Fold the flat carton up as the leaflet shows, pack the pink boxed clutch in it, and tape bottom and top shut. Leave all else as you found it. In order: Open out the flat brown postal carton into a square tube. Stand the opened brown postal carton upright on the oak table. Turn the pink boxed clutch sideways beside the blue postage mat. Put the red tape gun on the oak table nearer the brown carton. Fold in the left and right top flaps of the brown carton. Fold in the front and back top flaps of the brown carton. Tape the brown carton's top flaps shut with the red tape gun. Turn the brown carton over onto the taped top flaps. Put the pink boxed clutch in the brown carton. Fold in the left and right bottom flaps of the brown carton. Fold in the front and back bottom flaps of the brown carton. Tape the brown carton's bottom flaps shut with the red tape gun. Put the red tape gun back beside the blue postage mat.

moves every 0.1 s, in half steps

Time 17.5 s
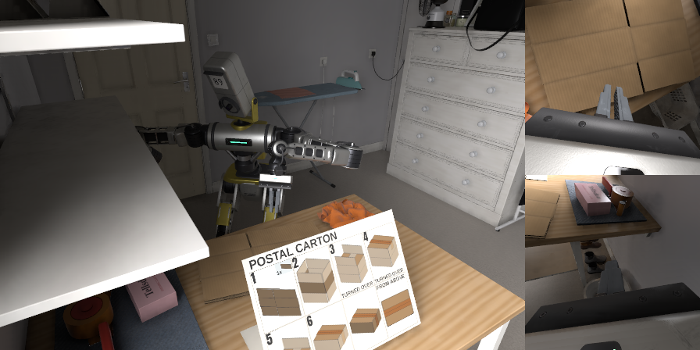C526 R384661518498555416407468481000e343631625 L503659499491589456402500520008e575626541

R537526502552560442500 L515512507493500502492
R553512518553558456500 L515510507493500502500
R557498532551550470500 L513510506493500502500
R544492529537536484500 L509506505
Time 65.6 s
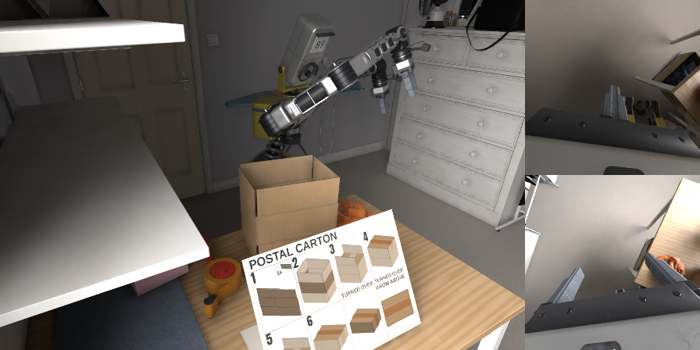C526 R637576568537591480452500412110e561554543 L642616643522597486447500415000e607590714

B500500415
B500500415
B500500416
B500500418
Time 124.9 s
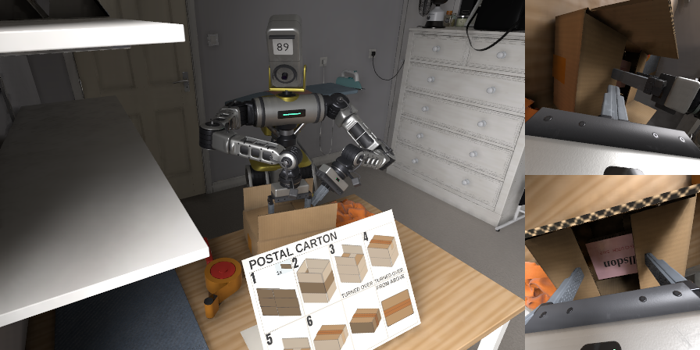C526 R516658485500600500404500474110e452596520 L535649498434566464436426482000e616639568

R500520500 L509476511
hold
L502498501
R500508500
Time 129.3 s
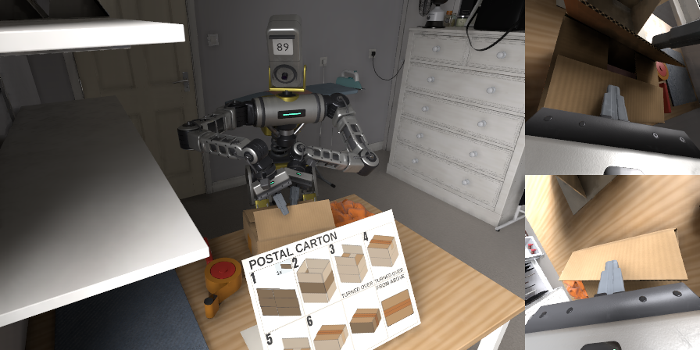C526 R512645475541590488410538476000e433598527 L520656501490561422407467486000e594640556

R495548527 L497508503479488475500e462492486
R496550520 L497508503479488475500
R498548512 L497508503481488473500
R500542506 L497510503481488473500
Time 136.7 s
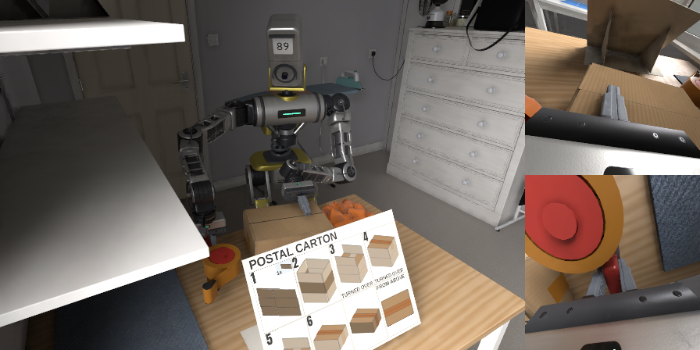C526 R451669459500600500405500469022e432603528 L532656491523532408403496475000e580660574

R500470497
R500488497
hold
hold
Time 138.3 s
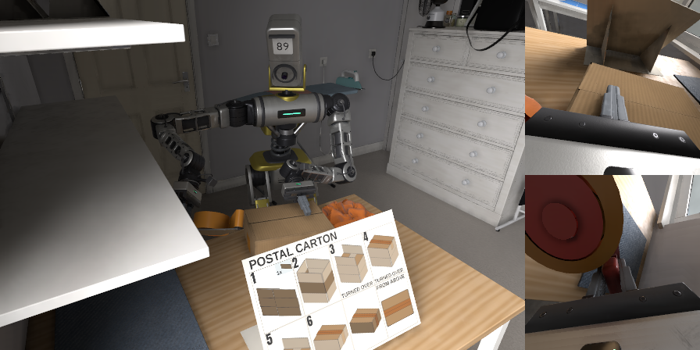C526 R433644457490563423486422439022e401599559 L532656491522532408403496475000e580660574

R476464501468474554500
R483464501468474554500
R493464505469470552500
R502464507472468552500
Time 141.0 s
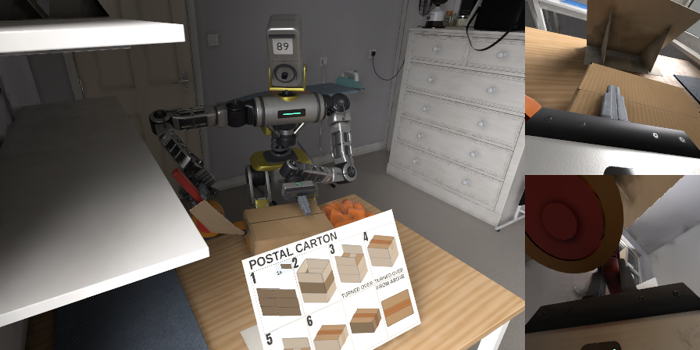C526 R448626466524500403582447520022e395600574 L532656491522532408403496475000e580660574

R528500510
R520508504
R514518502
R507528501
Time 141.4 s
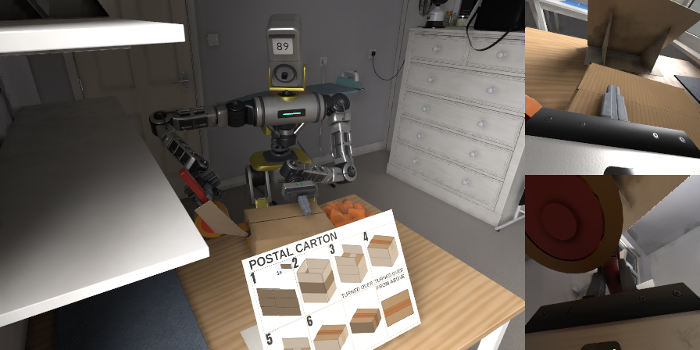C526 R451628468523500403584449520022e396600572 L532656491523532408403496475000e580660574

R506534502
R507536501
R507532501
R507520501
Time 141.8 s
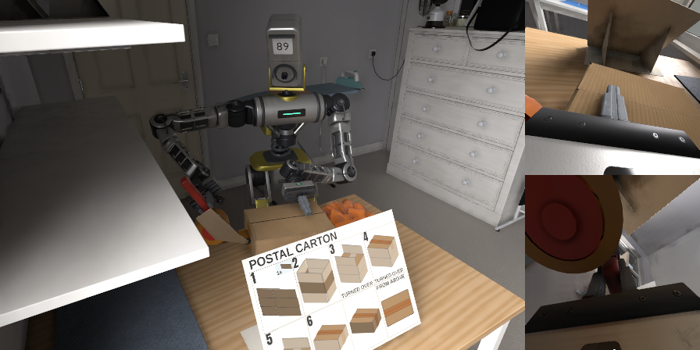C526 R451635468523500403584449520022e397602569 L532656491523532408403496475000e580660574

hold
hold
hold
R507480501
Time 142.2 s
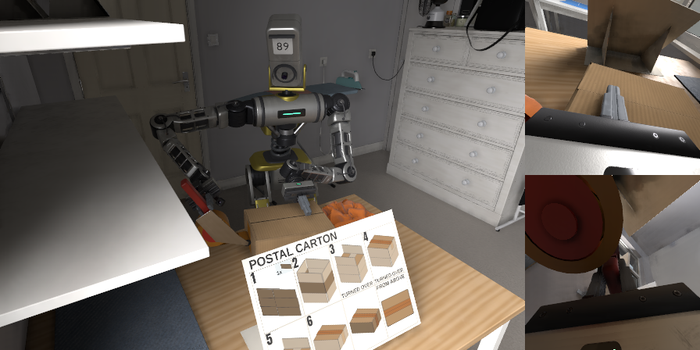C526 R451636468523500403584449520022e397602569 L532656491523532408403496475000e580660574

R507460501
R506444502
R504440501
R503444500500498494500
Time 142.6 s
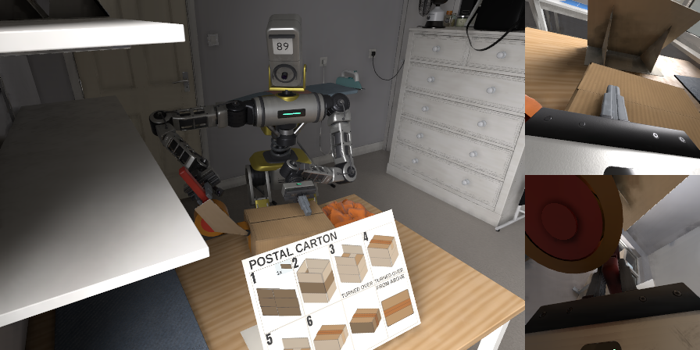C526 R451625468523500403584449520022e396600573 L532656491523532408403496475000e580660574

R501448498500498497500
R513458503500500500500
R525470505
R526496506497500503500
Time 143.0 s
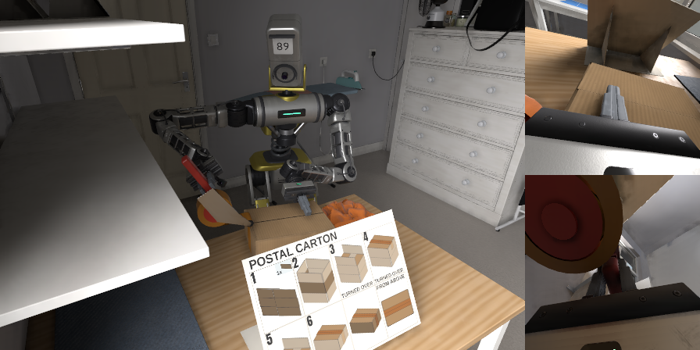C526 R455618468523500403584449520022e395599574 L532656491523532408403496475000e580660574

R520516504498500506500
R529516506
R546508510500500506500
R562504513
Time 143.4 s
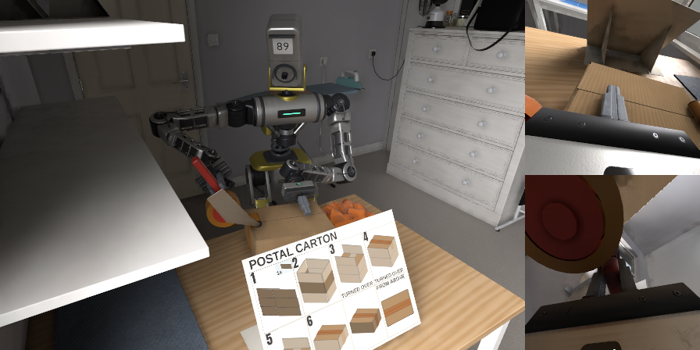C526 R462619470523500403585450520022e396600570 L532656491523532408403496475000e580660574

R568504515
R568504515
R564504514e521510453 L500504500
R562504513e526510451 L499496504
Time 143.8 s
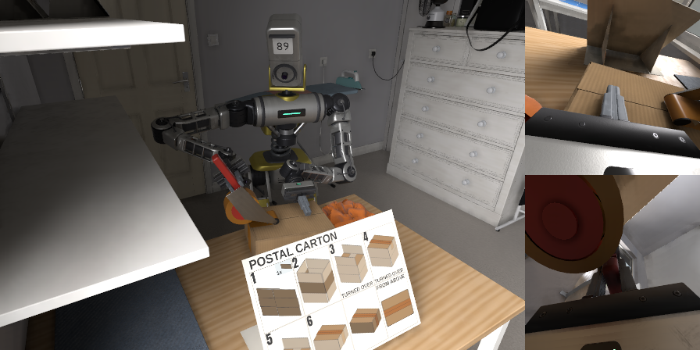C526 R476619474523499403585450520022e401603560 L532656491523532408403496475000e580660574

R564504514e527508449 L497488513498500499540
R565504516500498506500e532514449 L490486536488502493500
R568504515e538516446 L482492555478504486540
R570504517 L456500555471502488540
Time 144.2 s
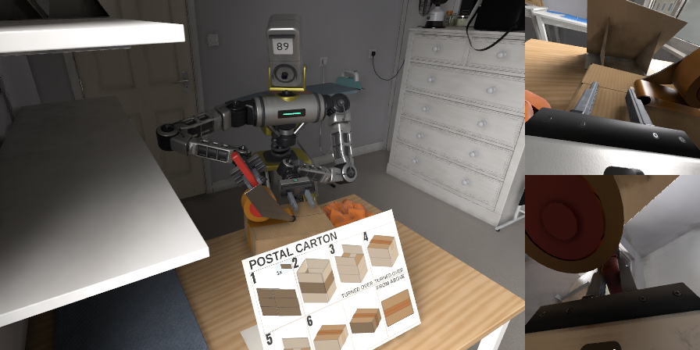C526 R490619477523499403585451520022e408606549 L529654500523520405403500477064e581661577

R570504517 L429502537470500493540
R570506517 L416502513472500492521
R572504516 L423506495477500493500
R574504515 L454516493487500497500e461490491
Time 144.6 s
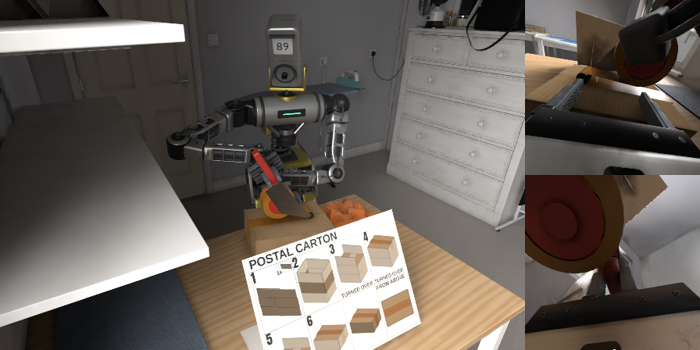C526 R506619481523500403585451520022e419610537 L512655502524500403403500476100e569662577

R571502515498500509500 L484524497
R580492517495500519500e581502448 L500518500
R587482518494500529500e593488445
R585478517493500539500 L501518498
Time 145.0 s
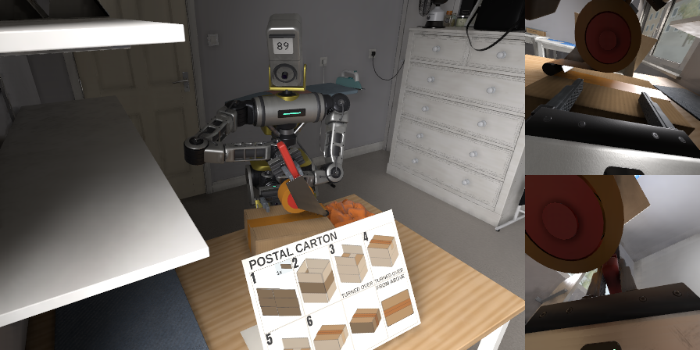C526 R523616485523499403590462522022e437611526 L512656502524498403403500476100e567661577

R578476516492500540500
R568480513492500540500
R562480510491500539500
R558482509492498538500
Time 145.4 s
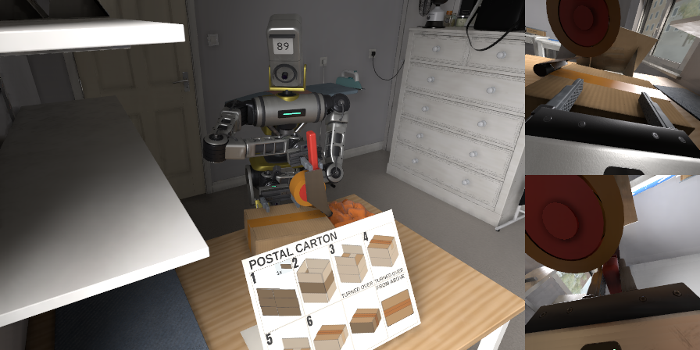C526 R538612489523500403597491523022e454607520 L512656502524499403403500476100e567661577

R558486512490498536500
R558490512490500536500
R559494511490500536500
R559500511492500535500
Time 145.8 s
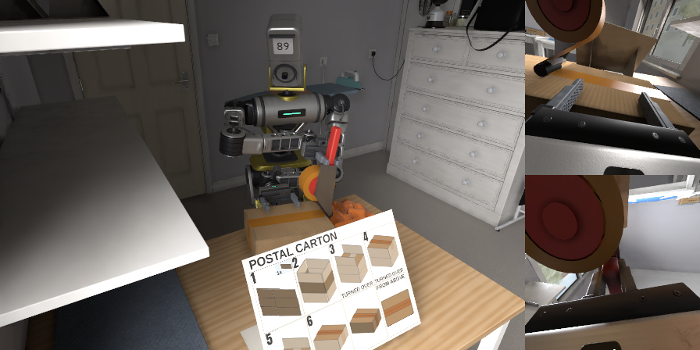C526 R550610491523500403596519523022e469601518 L512656502524499403403500476100e567661577

R559504513492500535500
R559508513493498536500
R558512512493498536500
R555516512492500535500
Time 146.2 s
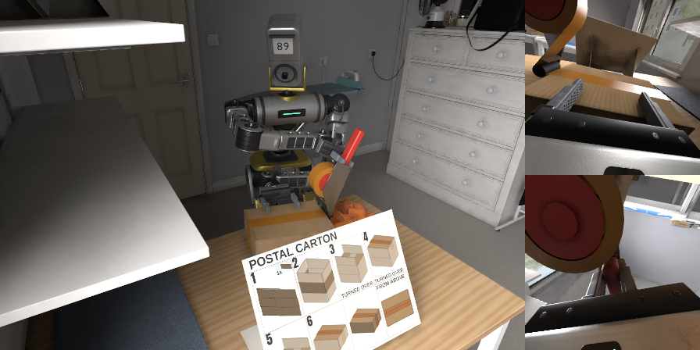C526 R563612495523500403587545521022e483598520 L512656502524499403403500476100e567661577

R555522512492500535500
R553526511492500538500
R552528510492498538500
R549532510493498536500
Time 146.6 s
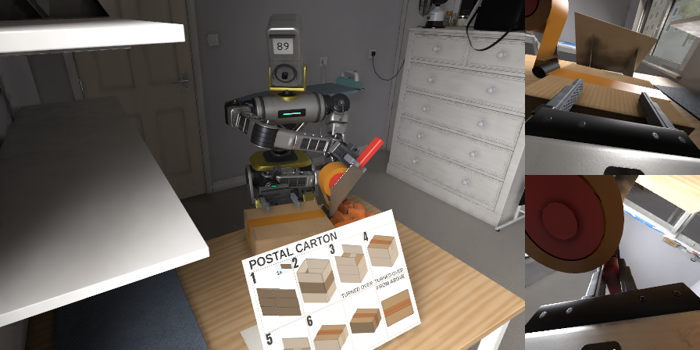C526 R575618497524499403572567517022e496597524 L512656502524499403403500476100e567661577

R546534510493500536500
R543540510493500536500
R542544509492500538500
R538548508492500538500e541526526
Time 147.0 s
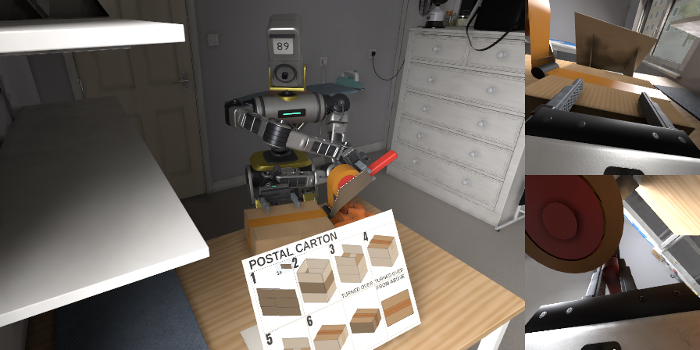C526 R585627500523499403551585512022e507599530 L512656502524499403403500476100e567661577

R530550507492500535500e530544523
R514548502495500522500e508550512
R497542497e490548502
R490538494e489546501
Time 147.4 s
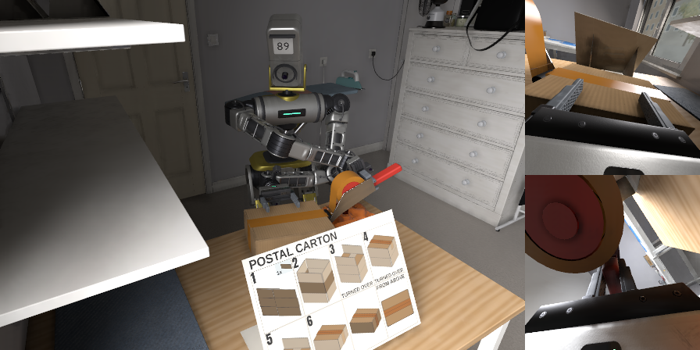C526 R588637501524499403542590510022e511609533 L511656502524499403403500476100e567661577

R490538494e487544503
R491538495e491540505
R490532494500502503500e489534504
R478504492504500493500e481512489
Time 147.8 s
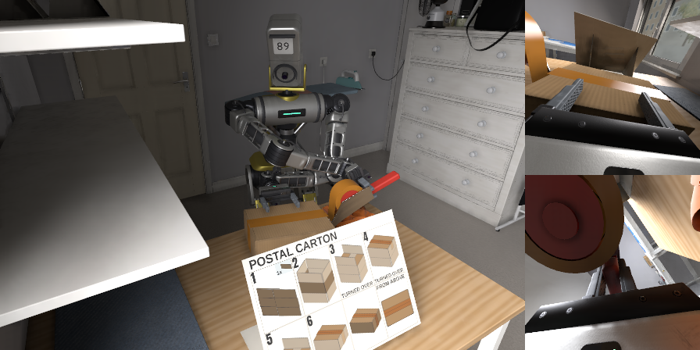C526 R587643501524500403544589511022e509618535 L511656502524499403403500476100e567661577

R468472489505500481500
R459458486506502474500
R456460487505502473500
R456462487505502473500
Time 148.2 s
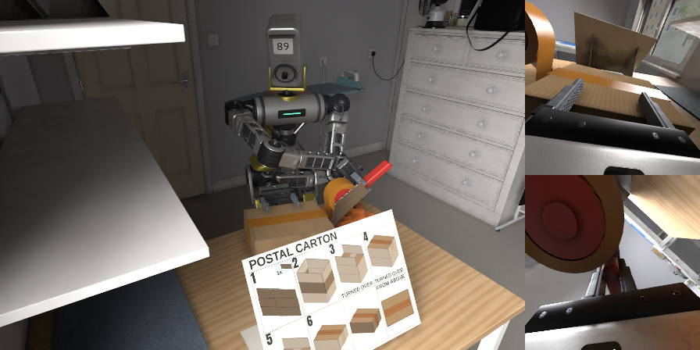C526 R580636499524500403563576515022e502617530 L511656502524499403403500476100e567661576

R455464485505500473500
R455466485505500473500
R456468487506502471500
R455474488506502471500
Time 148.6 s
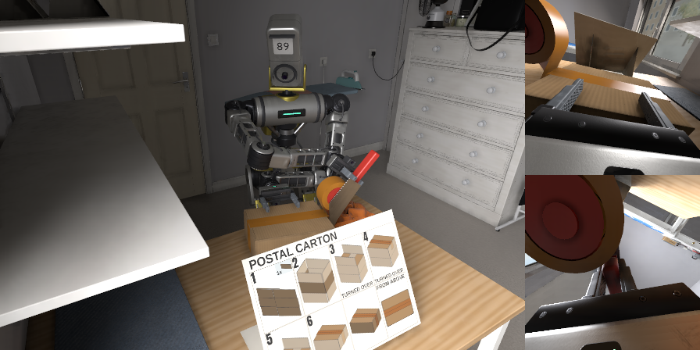C526 R571629497524500403579558519022e492617525 L511656502524499403403500476100e567661576

R459476489505500473500
R484480494504500480500
R510480501503500487500
R516488503
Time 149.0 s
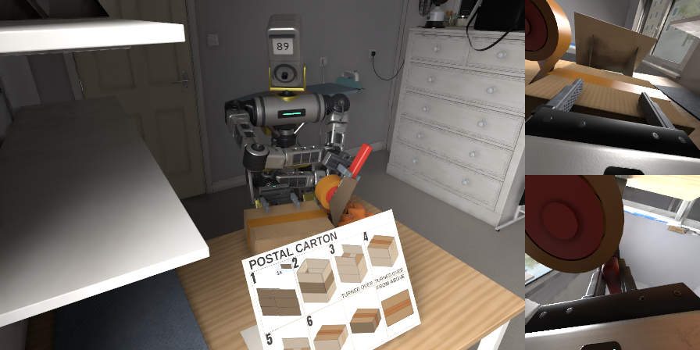C526 R569625496524500403587545521022e488618524 L511656502524499403403500476100e567661576

R507496501
R500498500
hold
R495492496500500500500
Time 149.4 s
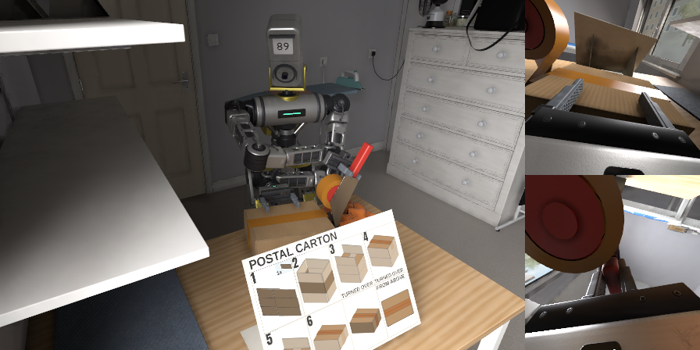C526 R569624496524500403587545521022e489618524 L511656502524499403403500476100e567661576

R478464492502502488500
R458432488506502474500
R446418483507502467500
R442420482506502468500
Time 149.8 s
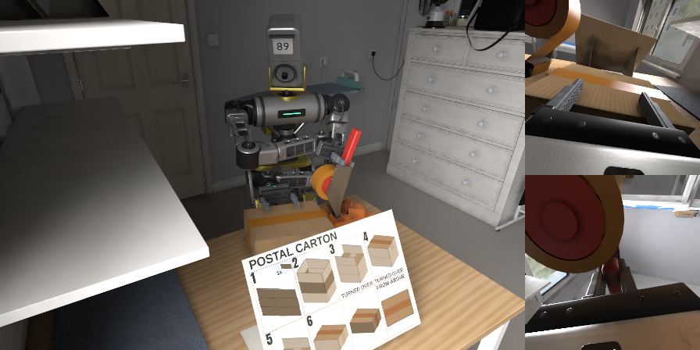C526 R560611494523500403594526522022e482615522 L511656502524499403403500476100e567661576

R430434480505502473500
R417454477504502477500
R407472477503500481500
R409486478506502484500 L503514500
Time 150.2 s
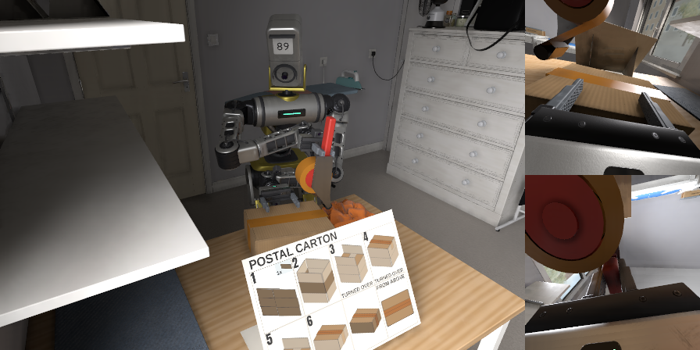C526 R542602489522500403597509522022e465613520 L511656502524499403403500476100e567661576

R426502485523510475500 L512494502507502501500
R451514493538516464500 L521470502513504503500
R464518499543524458500 L537456505519504505500
R466516500542530457500 L546460507523502507500
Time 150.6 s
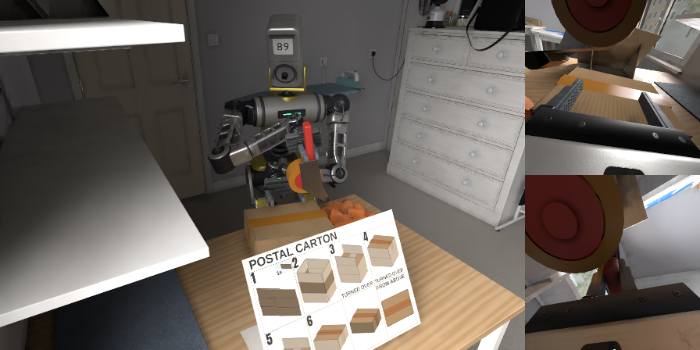C526 R531604488512523403597478507022e459618522 L517650502521510403402500478100e571661577

R469516500536532460500e529516503 L553472508526500506500e533500499
R472516500531532463500e500450487 L555480509526500506500
R470516501529536462500e471382478 L559484508526500509500
R463512500529542459500e468372486 L564486507529502512500
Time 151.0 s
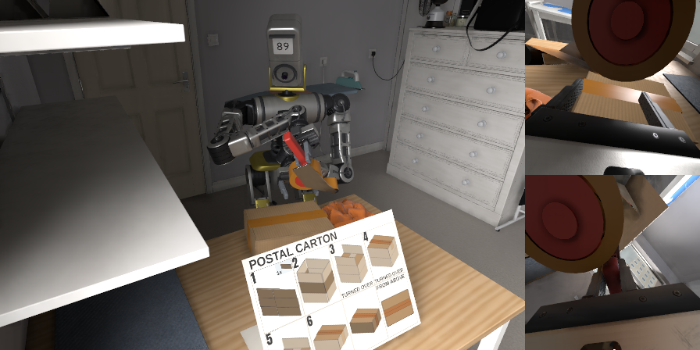C526 R524608487498544410585453475022e460608520 L529645504519531407402498479100e578662577

R462514502529546456500e475412495 L567486504531502516500
R466518503527546455500e480448502 L568486503530502517500e516500500
R466518503525546455500e482470503 L568486503529504519500e520504501
R468516504525546455500e478484505 L567486504529504522500e523498498
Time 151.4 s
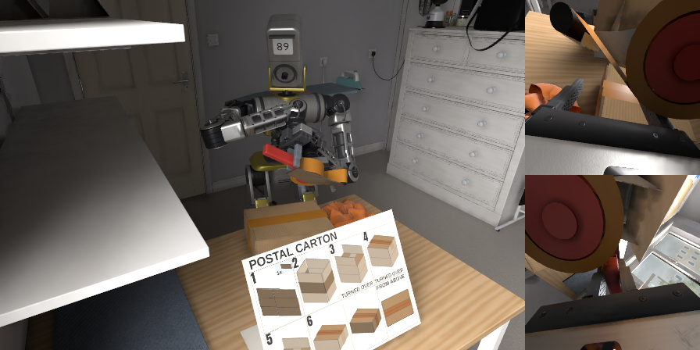C526 R517612488487563424552439440022e455595519 L544642505511553416403489481100e584662578

R471516504523546454500e474482507 L567486504529504522500
R472518505525546455500e464476509 L566484503529504519500
R471518504526544457500e458474512 L566484506529502519500
R472516505526544454500e452474517 L565484510531504519500e519478477
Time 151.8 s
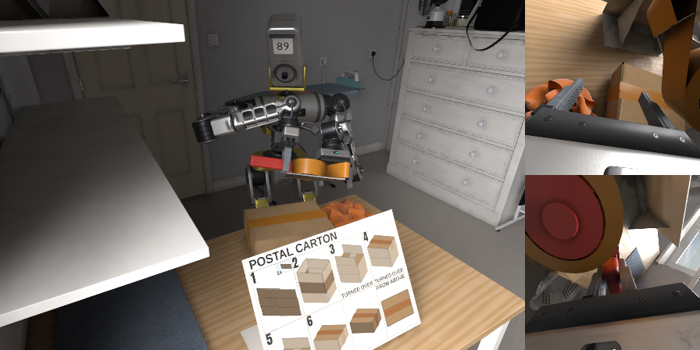C526 R511616488488580442507442419022e448590521 L558639507499571429404478480100e588659575

R476516506525542458500e453476518 L558486512530506514500e583452463
R481512505524536465500e459480518 L549486513528504508500e627428463
R483510504523530470500e463490516 L548488517526504503500e616424477
R482512506524532468500e464506514 L549486523527506502500e597424490
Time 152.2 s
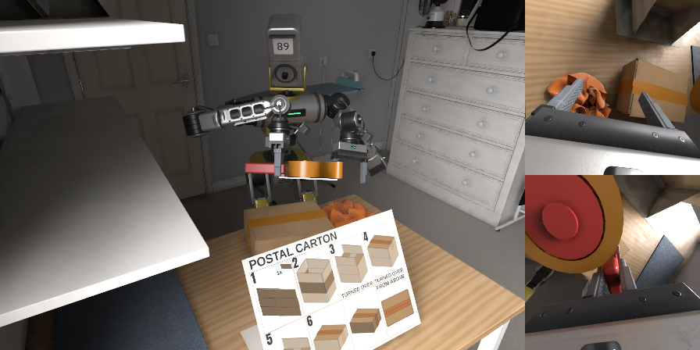C526 R506620490497591460472460412022e440586525 L569636510492583445405477479100e608647569

R478514508531538463500e462522515 L556484526533508501500e593416498
R478514508535538464500e463526513 L559482529536508501500e584414503
R479514506536536470500e468524513 L555480531534508500500e569422508
R485508506528528476500 L542484525526506501500e546442510
